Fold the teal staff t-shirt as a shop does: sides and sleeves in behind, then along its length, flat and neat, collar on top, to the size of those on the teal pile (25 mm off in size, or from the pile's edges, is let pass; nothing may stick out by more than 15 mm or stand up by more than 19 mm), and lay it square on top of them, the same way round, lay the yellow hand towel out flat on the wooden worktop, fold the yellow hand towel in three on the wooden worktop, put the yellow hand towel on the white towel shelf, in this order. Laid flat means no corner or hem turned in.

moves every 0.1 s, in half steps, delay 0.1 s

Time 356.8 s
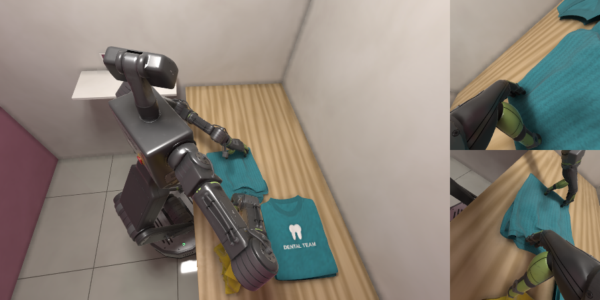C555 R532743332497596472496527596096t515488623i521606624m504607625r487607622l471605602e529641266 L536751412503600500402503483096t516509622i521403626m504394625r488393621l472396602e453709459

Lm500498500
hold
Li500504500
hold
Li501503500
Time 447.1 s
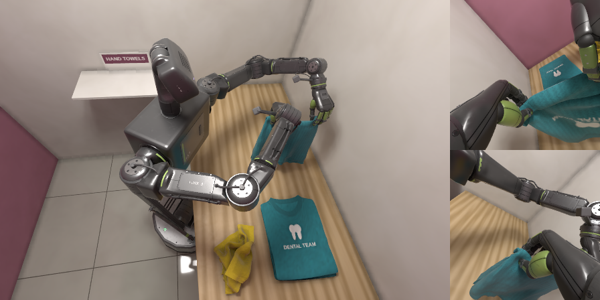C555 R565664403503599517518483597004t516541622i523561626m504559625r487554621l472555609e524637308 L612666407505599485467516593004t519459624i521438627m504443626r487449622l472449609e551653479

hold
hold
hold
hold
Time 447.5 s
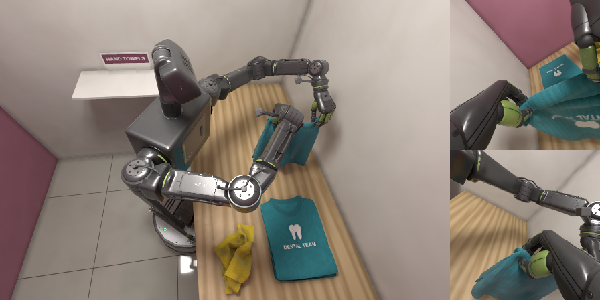C555 R566665403503598517518483597004t516541622i523561626m504559625r487554621l472555609e524637308 L614666407505599485467516593004t519459624i521438627m504443626r487449622l472449609e551653479

hold
hold
hold
hold
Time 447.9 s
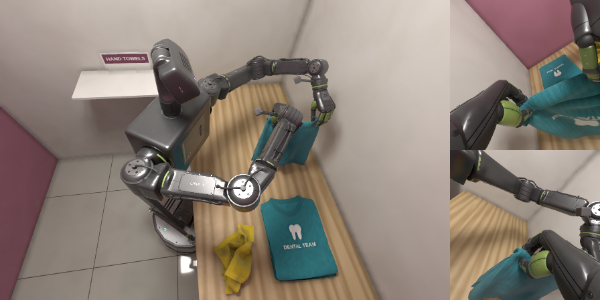C555 R566665403503599517518483597004t516541622i523561626m504559625r487554621l472555609e524637308 L613666407505599485467516593004t519459624i521438627m504443626r487449622l472449609e551653479

hold
hold
hold
hold
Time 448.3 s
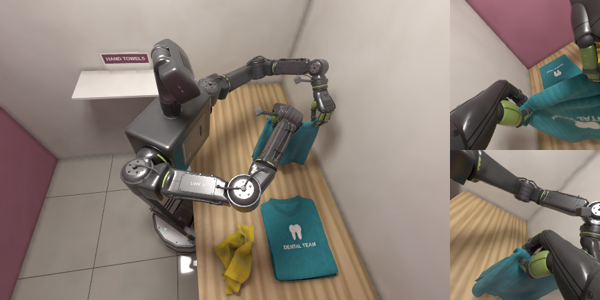C555 R566665403503599517518483597004t516541622i523561626m504559625r487554621l472555609e524637308 L613666407505599485467516593004t519459624i521438627m504443626r487449622l472449609e551653479

hold
hold
hold
hold
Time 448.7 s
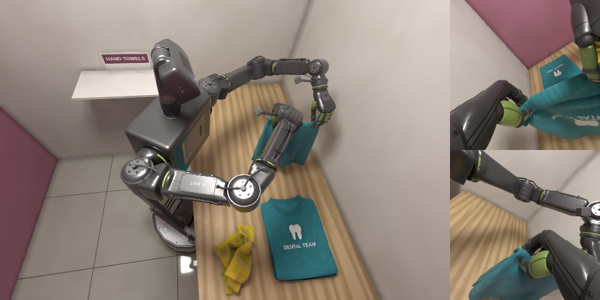C555 R566665403503599517518483597004t516541622i523561626m504559625r487554621l472555609e524637308 L613666407505599485467516593004t519459624i521438627m504443626r487449622l472449609e551653479

hold
hold
hold
hold
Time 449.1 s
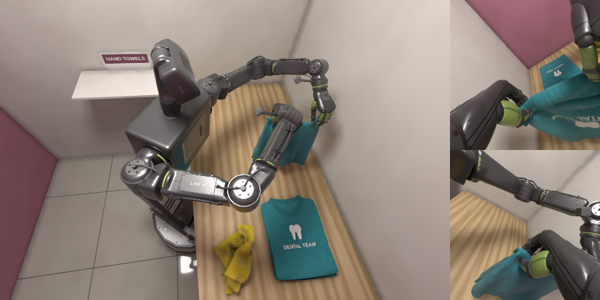C555 R566665403503599517518483597004t516541622i523561626m504559625r487554621l472555609e524637308 L613666407505599485467516593004t519459624i521438627m504443626r487449622l472449609e551653479

hold
hold
hold
hold
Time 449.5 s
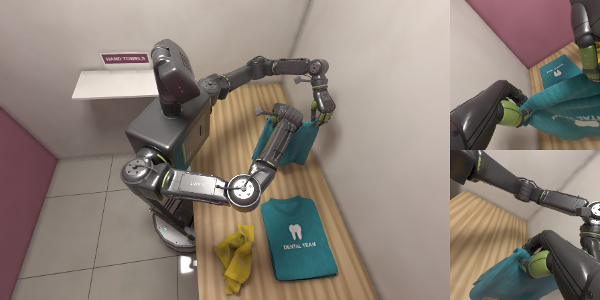C555 R566665403503599517518483597004t516541622i523561626m504559625r487554621l472555609e524637308 L613666407505599485467516593004t519459624i521438627m504443626r487449622l472449609e551653479

hold
hold
hold
R496498498 L496498498
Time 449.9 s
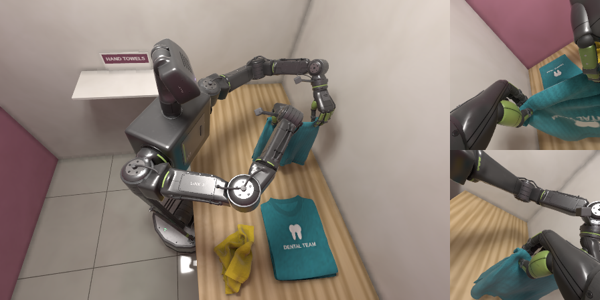C555 R566665403503599517518483597004t516541622i523561626m504559625r487554621l472555609e524637308 L613666407505599485467516593004t519459624i521438627m504443626r487449622l472449609e551653479

R496502498 L496502498
R498508497e501494504 L496506498
R498514497e501492504 L498510497
R499516496500500500500e500498500 L499516496
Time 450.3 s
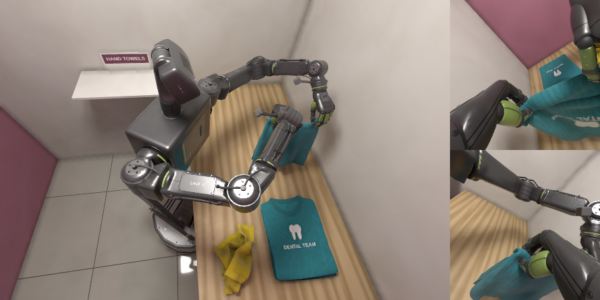C555 R566667403503599517518483597004t516541622i523561626m504559625r487554621l472555609e524636308 L613668406505599485467516593004t519459624i521438627m504443626r487449622l472449609e551654479

R499522491499498498500e501496502 L498520494
R500526490499498498500e499494498 L499524491
R499526488 L498526489502502499500
R498522489498498501500 L498522489
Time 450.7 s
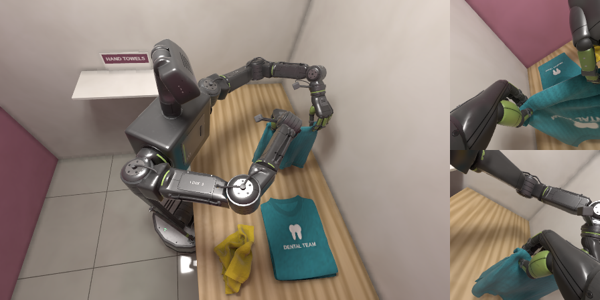C555 R567673401503599516516484597004t516541622i523561626m504559625r487554621l472555609e523635306 L614674405505599485468516594004t519459624i521438627m504443626r487449622l472449609e551655479

R498526487 L498524487
R498526487 L498522487500500500500
R499524484499500498500 L499524484
R498524482499498498500 L500522483500500500500
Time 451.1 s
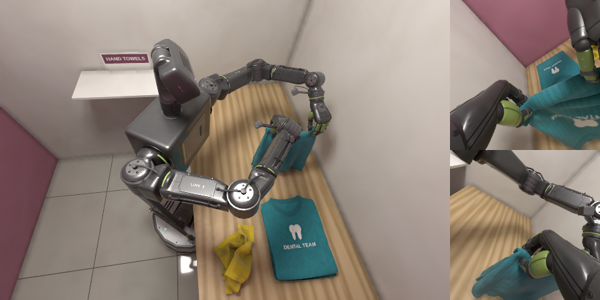C555 R568678398503599515515485598004t516541622i523561626m504559625r487554621l472555609e524639304 L614679402505599485469515594004t519459624i521438627m504443626r487449622l472449609e551657478

R499522481 L499522481503502501500
R500520478498500501500 L500520478
R499516477498500501500 L499516477
R499514477 L499512477500500500500
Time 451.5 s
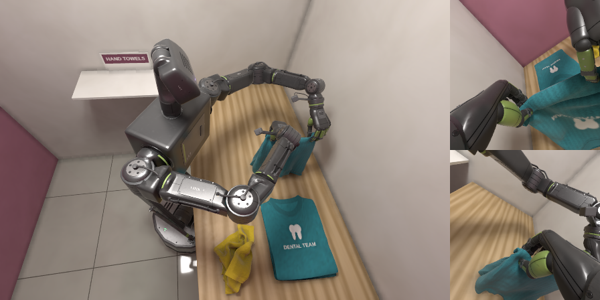C555 R568683394502599514515486598004t516541622i523561626m504559625r487554621l472555609e523643301 L615684398505599487469514594004t519459624i521438627m504443626r487449622l472449609e553659476

R499510477497498499500e497502492 L500508476
R499508474 L501506473503500501500
R500504471497500499500 L500504471
R499504470e497518485 L500504468503502501500
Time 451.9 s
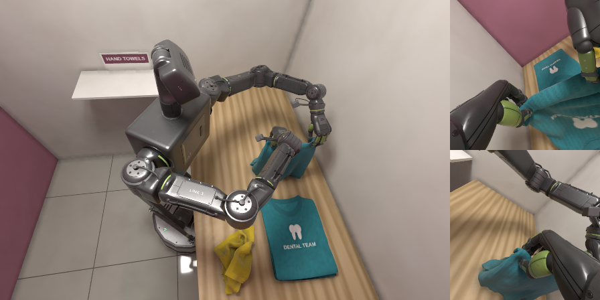C555 R569686387502599512514488598004t516541622i523561626m504559625r487554621l472555609e522643298 L615687391504599488470512595004t519459624i521438627m504443626r487449622l472449609e556661472

R500504468e497518485 L500504468
R500504468498500501500e495508486 L502504467
R500506468e494504487 L500506468503500501500
R499504470497500499500e493504486 L499502470e516508474
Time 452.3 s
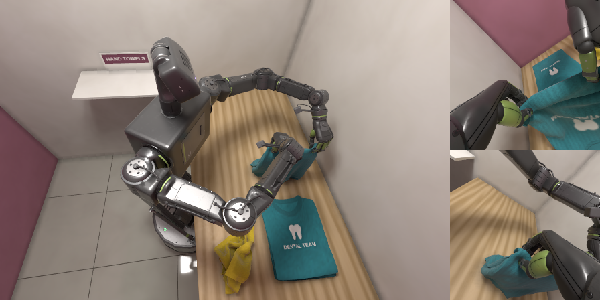C555 R570688380501599511514489598004t516541622i523561626m504559625r487554621l472555609e520645294 L616689384503599490471510595004t519459624i521438627m504443626r487449622l472449609e559661467

R497504471 L497504471e515504475
R500502471 L501498470e513500477
R499510470498500501500 L500510468e513504477
R500506468 L501506470502500499500
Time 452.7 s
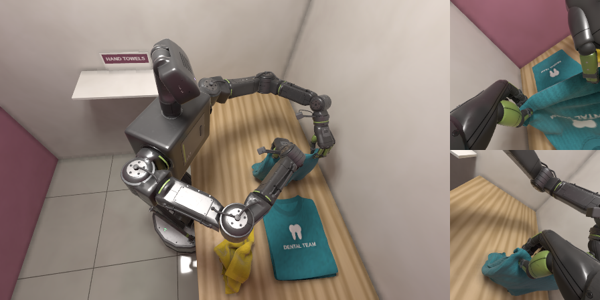C555 R570689375501599510514490599004t516541622i523561626m504559625r487554621l472555609e519647290 L616690379503599490471510595004t519459624i521438627m504443626r487449622l472449609e562662462

R500506471 L500506471
R498506472 L498506472
R498506475497500499500 L499504474
R498504479 L500504478501500502500
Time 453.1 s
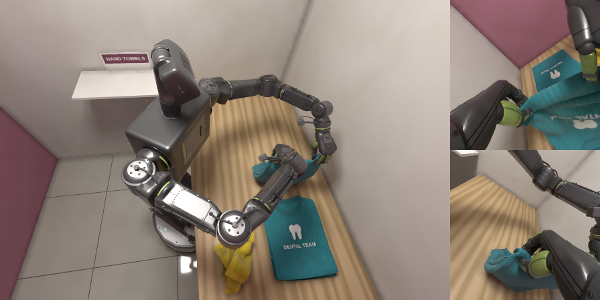C555 R570691369501600509514491599004t516541622i523561626m504559625r487554621l472555609e517648287 L617692373503600491471510595004t519459624i521438627m504443626r487449622l472449609e564662458

R499502484 L499502484
R498502487 L498500489
L497498492
hold
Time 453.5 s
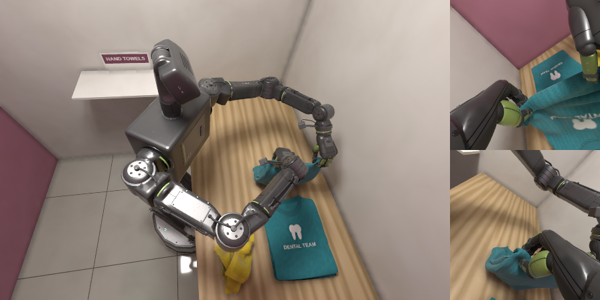C555 R571692366501600509514491599004t516541622i523561626m504559625r487554621l472555609e516649285 L617693370502600491471509595004t519459624i521438627m504443626r487449622l472449609e565663456

hold
hold
hold
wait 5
B502497500
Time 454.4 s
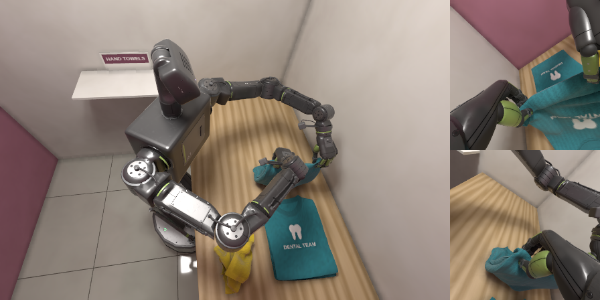C555 R571692366501600509514491599004t516541622i523561626m504559625r487554621l472555609e516649285 L617693370502600491471509595004t519459624i521438627m504443626r487449622l472449609e565663455

B508487500
B515474500
B522462500
B526454500
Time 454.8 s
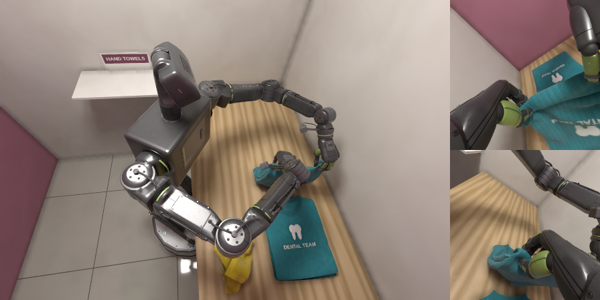C555 R572692356501600508514492599004t516541622i523561626m504559625r487554621l472555609e517649273 L618693360502600491471509595004t519459624i521438627m504443626r487449622l472449609e567663443

B528451500
B527452500
B524459500
B518469500
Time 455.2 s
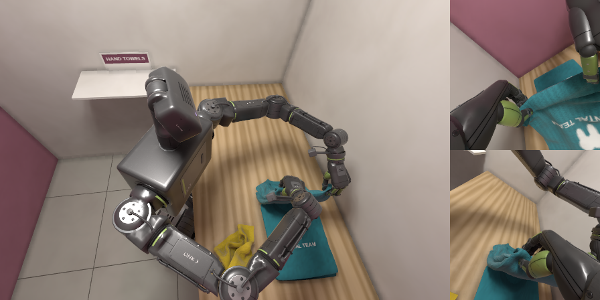C555 R574692330501600509514491599004t516541622i523561626m504559625r487554621l472555609e520649250 L620693334502600492471508595004t519459624i521438627m504443626r487449622l472449609e568663421

B511482500
hold
hold
hold
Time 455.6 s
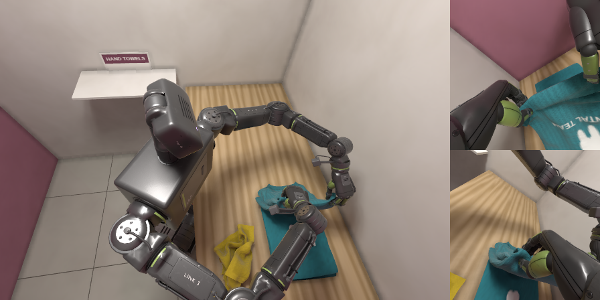C555 R574692326501600509514491599004t516541622i523561626m504559625r487554621l472555609e520649245 L621693330502600491471509595004t519459624i521438627m504443626r487449622l472449609e569663416

hold
hold
hold
hold
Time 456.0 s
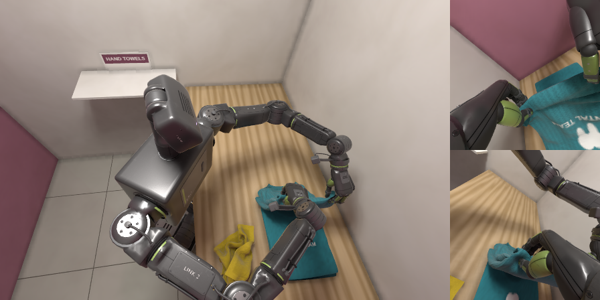C555 R575692326501600509514491599004t516541622i523561626m504559625r487554621l472555609e520649245 L621693330502600491471509595004t519459624i521438627m504443626r487449622l472449609e569663415

hold
hold
hold
hold
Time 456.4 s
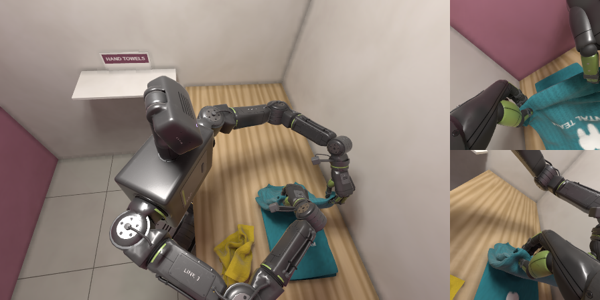C555 R575692326501600508514491599004t516541622i523561626m504559625r487554621l472555609e520649245 L621693330502600491471509595004t519459624i521438627m504443626r487449622l472449609e569663415

hold
R497498492 L497498492
R498500487498502501500 L497498488
R498500482496502501500 L498500482
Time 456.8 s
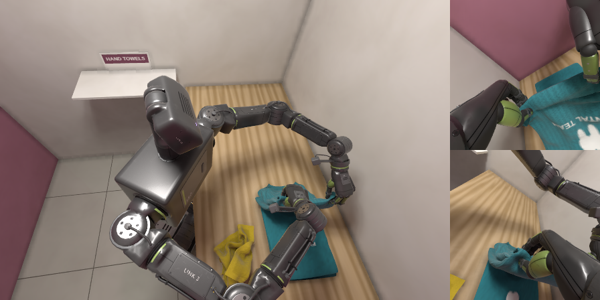C555 R575692325501600508514492599004t516541622i523561626m504559625r487554621l472555609e520649245 L621693329502600491471509595004t519459624i521438627m504443626r487449622l472449609e569663414

R499500477494502499500 L499500477501498497500
R498504472493504500500i497475489 L500502471
R499506470494504502500t505537478 L499504467501498497500
R499506470494504502500 L499508467
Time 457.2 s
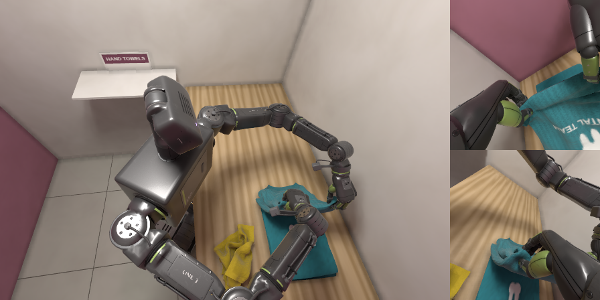C555 R575694319501600503516496599004t515541622i520561626m504559625r487554621l472555609e519648242 L621694323504600492470509595004t519459624i521438627m504443626r487449622l472449609e571664410

R499508470493504500500i500474488m500487494 L499508470501498497500
R500510471493502500500 L498510472
R499510474493502500500 L499510474
R499512474494502502500 L501512473500498500500
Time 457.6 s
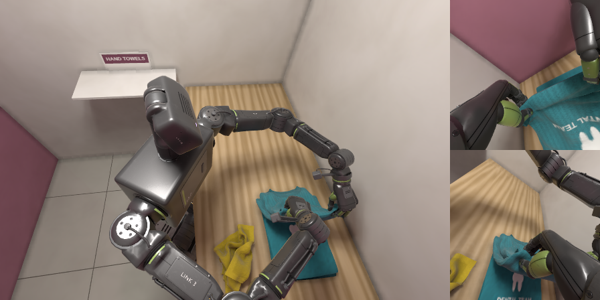C555 R576697312500600498519502598004t514541623i518561626m503559625r487554621l472555609e517648240 L622697316505600492470509595004t519459624i521438627m504443626r487449622l472449609e572665405

R499514474496502501500 L501514473
R499518474496502501500 L498516472501498497500
R499518474494502502500e498502497 L499518474
R499520474494502502500e498500497 L499518474
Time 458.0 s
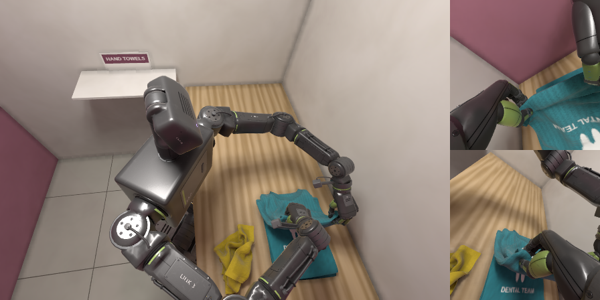C555 R576700307498600494519506598004t514541623i518561626m503559625r487554621l472555609e516649239 L623701311505600493469509595004t519459624i521438627m504443626r487449622l472449609e573666400

R500520476494502499500 L500520476
R500524478494502499500 L499524477
R498524479496502501500 L500524478502498499500
R499522481496502501500 L499522481
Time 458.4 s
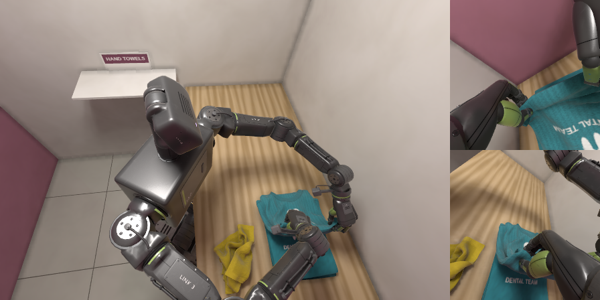C555 R577706302498600491521509597004t514541623i518561626m503559625r487554621l472555609e516651238 L623707306506600493468508595004t519459624i521438627m504443626r487449622l472449609e573669396

R499518484496500501500 L499516484499498498500
R497514488496500501500 L498512489
R497510492 L497508492
L498504497
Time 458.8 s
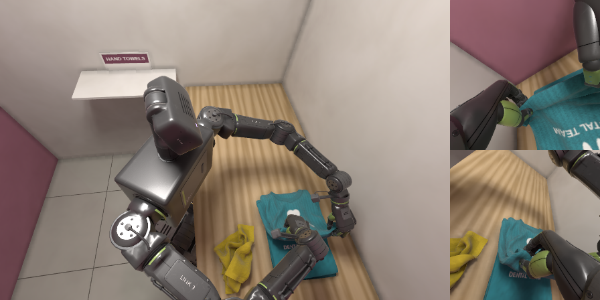C555 R577710299497599488521512597004t514541623i518561626m503559625r487554621l472555609e516652238 L623710303506600493468509594004t519459624i521438627m504443626r487449622l472449609e573670394

Rl500499500
hold
L497496499
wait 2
R496498498
L498498497
R497500495 L498500494
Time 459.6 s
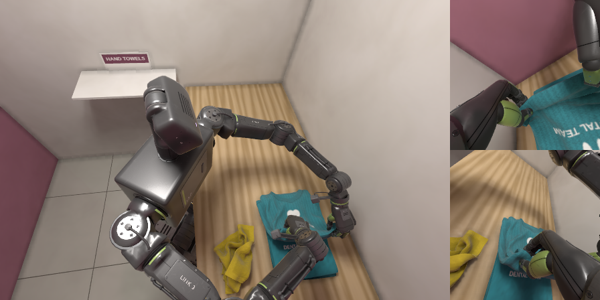C555 R577710299497599488521512597004t514541623i518560626m503559625r487554621l472554609e515652238 L623711303506600493468509594004t519459624i521438627m504443626r487449622l472449609e573671393

R498504489 L499502491
R498506487497502499500 L498506487502500499500
R499508484 L498508482
R498512479 L498510479
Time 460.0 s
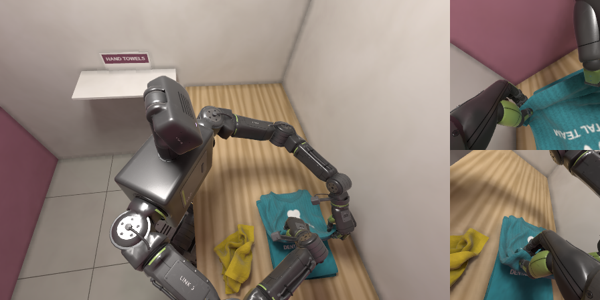C555 R577711297497599487521513597004t514541623i518560626m503559625r487554621l472554609e515653237 L624713301506600493468508594004t519459624i521438627m504443626r487449622l472449609e573671390

R499514477498502501500 L499512477501498497500
R499514477496502501500 L500514476502498496500
R499514477 L500514476
R499516477 L500514476502500499500
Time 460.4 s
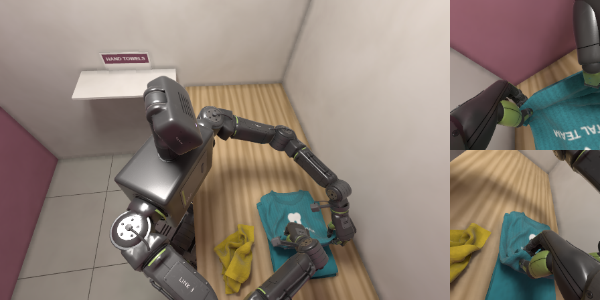C555 R578715292497599485522515596004t514541623i518560626m503558625r487554621l472554609e514655236 L624716296508600494468508594004t519459624i521438627m504443626r487449622l472449609e573672385

R500516478497502499500 L500514478502500499500
R500514478e499500498 L500514478
R500514478497500499500 L500516478501498497500
R500516478496500501500 L500516478
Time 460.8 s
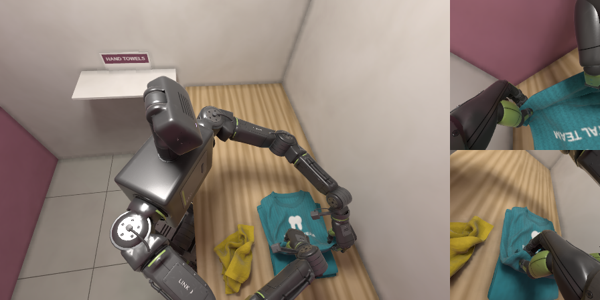C555 R578719287497599484522517596003t514541623i518560626m503558625r487554621l472554609e513656235 L625720291508600495467507594004t519459624i521438627m504443626r487449622l472449609e573673379

R498516479 L500514478502500496500
R499516481 L501516480
R500518478 L500516478502498499500
R500518478498502501500 L498516479502498499500
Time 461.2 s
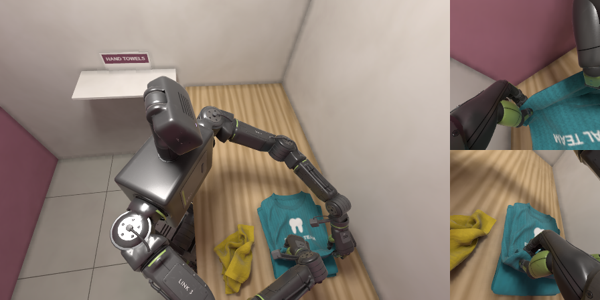C555 R579723283496598482522518596003t514541623i518560626m503558625r487554621l472554609e512658234 L625724287510599497468506594004t519459624i521438627m504443626r487449622l472449609e572674373

R499516481496500501500 L499516481501498497500
R499516481 L501516480501498497500
R500518483 L502516482
R499516484 L499514484502498499500
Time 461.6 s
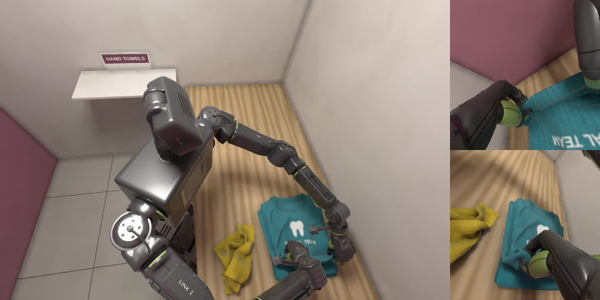C555 R579727278496598481522520596003t514541623i518560626m503558625r487554621l472554609e512660234 L626728282511599498467506594004t519459624i521438627m504443626r487449622l472449609e570675367

R498512487497502499500 L498512487502498499500
R499508491 L499508491
R498504494 L498504494
hold
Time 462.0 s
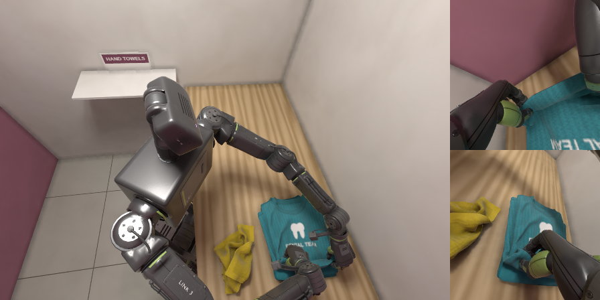C555 R580730276496598480523521595003t514541623i518560626m503558625r487554621l472554609e512662234 L626731279511599499466505594004t519459624i521438627m504443626r487449622l472449609e569676363

hold
hold
R498498501500500500500
hold
hold
